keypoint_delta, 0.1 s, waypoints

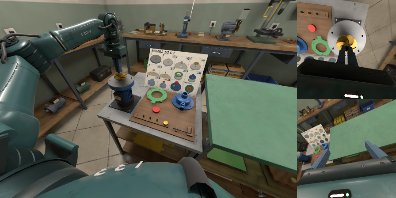R 535 16 -84, 26 50 82, 92 14 -38, 110. L -164 250 514, 1 100 0, -88 1 48, 9. Base. Head 20 42. Camera 499, 0 68 74, 100 0 0

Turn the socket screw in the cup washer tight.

R500500500 L500499500491501505509501496 B500500500 E495499
